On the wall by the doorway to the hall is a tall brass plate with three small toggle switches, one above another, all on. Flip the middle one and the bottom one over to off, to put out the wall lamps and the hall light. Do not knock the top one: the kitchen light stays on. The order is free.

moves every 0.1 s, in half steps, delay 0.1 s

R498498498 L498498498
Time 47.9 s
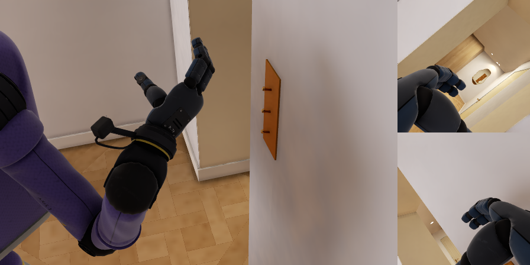C540 R486607413483482597592461509083t517489604i526592607m507592607e446687400 L399610536587492452452501412083t517511604i526408607m507408607e312678520

R500508504496502496500
R504522512488508490500
R510536518480512484500
R512546524474514478500
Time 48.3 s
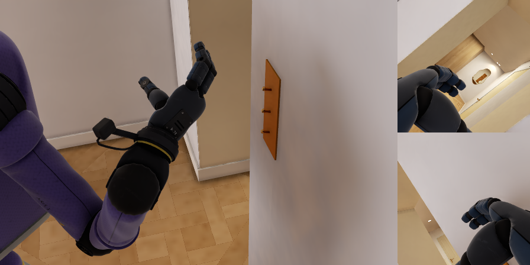C540 R488613415487492599589456508083t517489604i526592607m507592607e444689402 L399610536587492452452501412083t517511604i526408607m507408607e312678520

R514550526474516478500
R516550526474516478500
R516550524472516478500
R514550524472516478500
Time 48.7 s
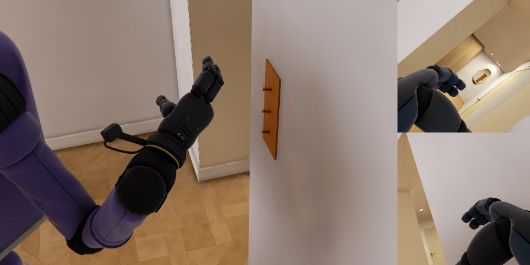C540 R492625422499513599582443509083t517489604i526592607m507592607e438691404 L399610536587492452452501412083t517511604i526408607m507408607e312678520

R514550524472516476500
R516550524472516476500e472508524
R516550524474516478500
R516550524474516478500
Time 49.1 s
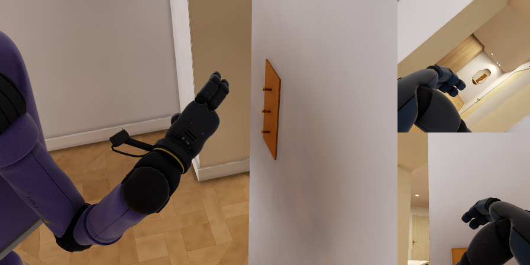C540 R496638427515532593572431512083t517489604i526592607m507592607e431693409 L399610536587492452452501412083t517511604i526408607m507408607e312678520

R516548522472516478500
R516548522472516478500
R516548522474516478500e458506508
R516548522474516478500e450508485
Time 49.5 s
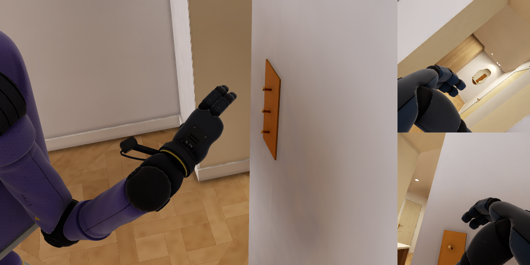C540 R501649433532547582561423520083t517489604i526592607m507592607e423694412 L399610536587492452452501412083t517511604i526408607m507408607e312678520

R516548522474516478500e450508469
R516548522474516478500e452506463
R516548524474516478500e458502462
R516548524472516478500e462500462
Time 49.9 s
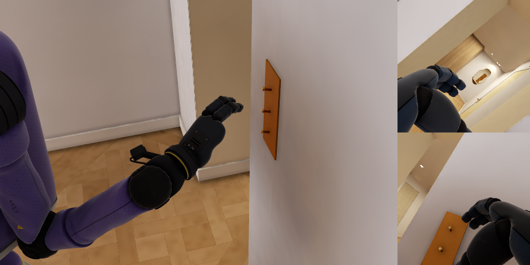C540 R505661438550555567551419529083t517489604i526592607m507592607e412695404 L399610536587492452452501412083t517511604i526408607m507408607e312678520

R514540518476514480500e472498466
R510532514482512484500e482498470
R506518510490508490500e490500480
R500504502496502496500e498500492
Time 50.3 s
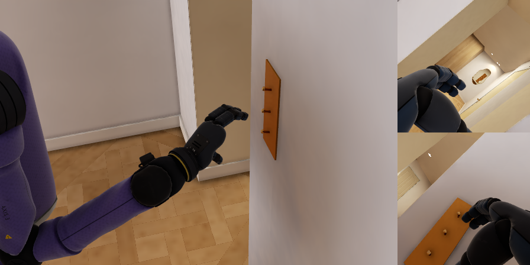C540 R508669441562557554544418537083t517489604i526592607m507592607e408695397 L399610536587492452452501412083t517511604i526408607m507408607e312678520

R498498498
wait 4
R498496498
hold
R498496498
hold
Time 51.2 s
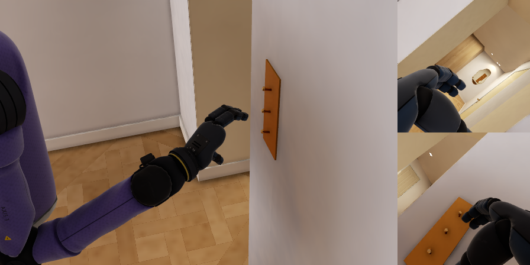C540 R508669441562557554543418538083t517489604i526592607m507592607e408695397 L399610536587492452452501412083t517511604i526408607m507408607e312678520

hold
R510502518e512500500
R524508538e526500500
R528510544e532500502
R526510544e532500502
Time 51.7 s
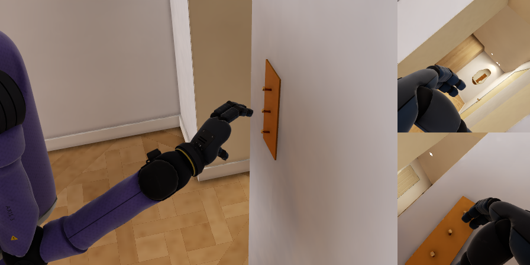C540 R512671448562557553543418538083t517489604i526592607m507592607e412695397 L399610536587492452452501412083t517511604i526408607m507408607e312678520

R526508544e534500504
R526510542e534500502
R522516526e528496486
R516522508e522494470
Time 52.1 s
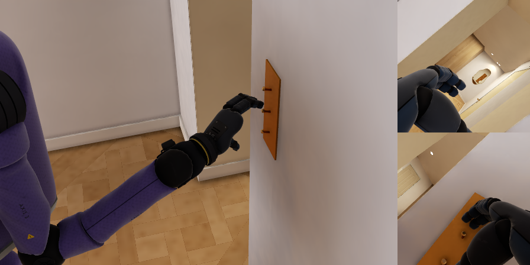C540 R518674457562557553543418538083t517489604i526592607m507592607e419695396 L399610536587492452452501412083t517511604i526408607m507408607e312678520

R508528500502500500500e514494460
R500528498e506492460
R482516496e490496474
R470502492e476500488
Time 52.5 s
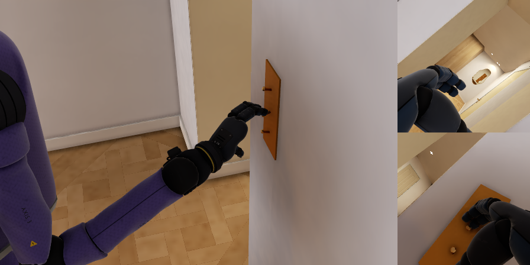C540 R518679456562557554543418537083t517489604i526593606m507593606e420693388 L399610536587492452452501412083t517511604i526408607m507408607e312678520

R474516494e478500486
R488532496e492494476
R510536500e514492478
R524530504e530492484
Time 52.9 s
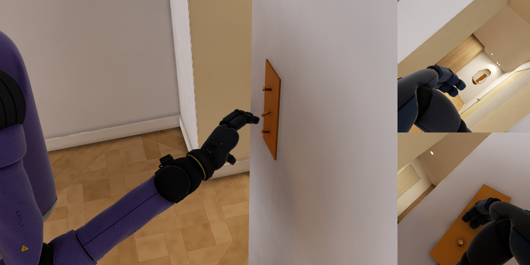C540 R516685456562557554543418537083t517489604i526592606m507592606e418692384 L399610536587492452452501412083t517511604i526408607m507408607e312678520

R522522504e530494488
R514520502e522494488
R504522500e516494486
R500524500e512492482 L496496498
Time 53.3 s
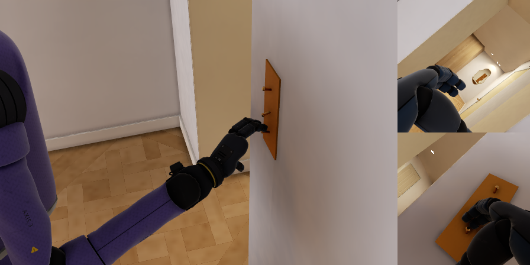C540 R519691457562557554543418537083t517489604i526593606m507593606e423691380 L399610536587492452452501412083t517511604i526408607m507408607e312678520

R498518500500500502500e508496488
Re502498498
hold
hold
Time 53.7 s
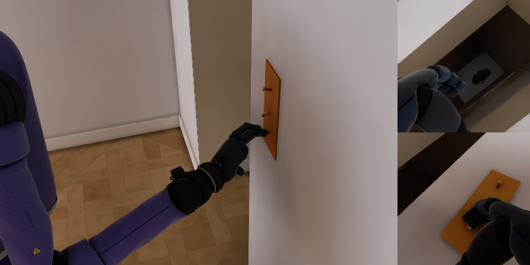C540 R519693457562557554543418537083t517489604i526593606m507593606e424690379 L399610536587492452452501412083t517511604i526408607m507408607e312677520

Rm500498500
hold
R486496494
R464494488m500498501
R444494475
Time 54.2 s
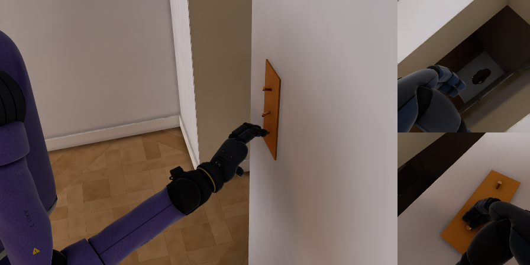C540 R517693456562557554543418537083t517489604i526592606m507592606e420690378 L399610536587492452452501412083t517511604i526408607m507408607e312677520

R432496461m500499500
R431504449m500501500
R435514439
R445520437
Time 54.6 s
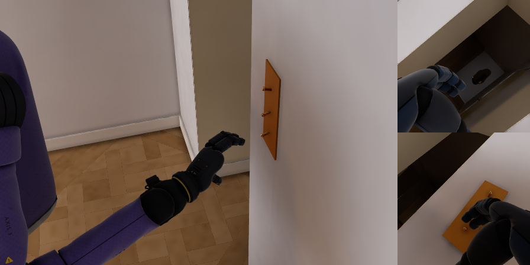C540 R503694447562557553544418537083t517489604i526592607m507592607e409684363 L399610536587492452452501412083t517511604i526408607m507408607e312677520

R459522440
R472516458
R488508480
hold
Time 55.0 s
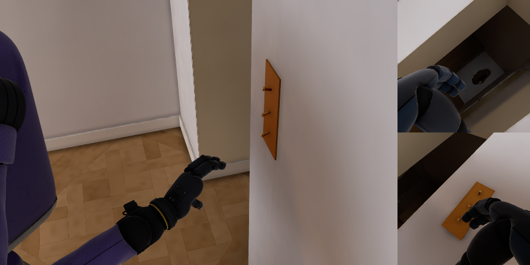C540 R495698436562557554543418537083t517489604i526592607m507592607e410673350 L399610536587492452452501412083t517511604i526408607m507408607e312677520

R498498500
hold
hold
hold
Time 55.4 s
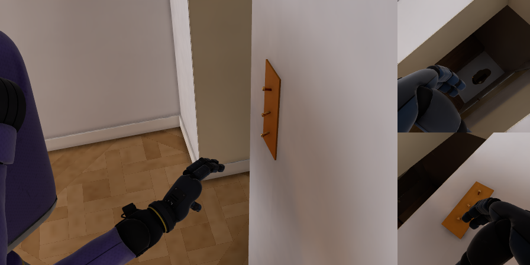C540 R495698436562557554543418537083t517489604i526592607m507592607e410673350 L399610536587492452452501412083t517511604i526408607m507408607e312677520

hold
hold
hold
hold
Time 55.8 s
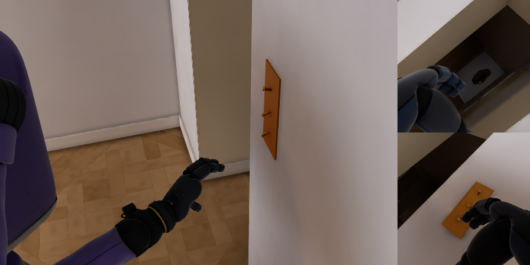C540 R495698436562557554543418537083t517489604i526592607m507592607e410673350 L399610536587492452452501412083t517511604i526408607m507408607e312677520

done
